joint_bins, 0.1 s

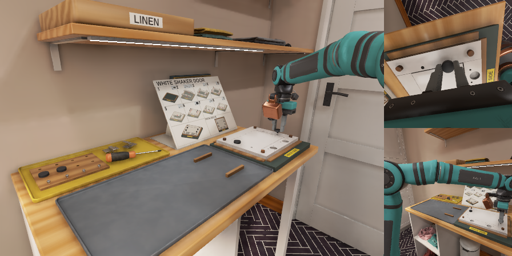R joints 10 9 92 0 78 -133, 738 -116 69, 0 0 -100, -83 -55 0, 25. Base. Camera -92 430 352, 94 -18 -30, -19 -98 1

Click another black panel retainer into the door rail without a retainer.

128 128 129 128 127 128 0 128 128 128
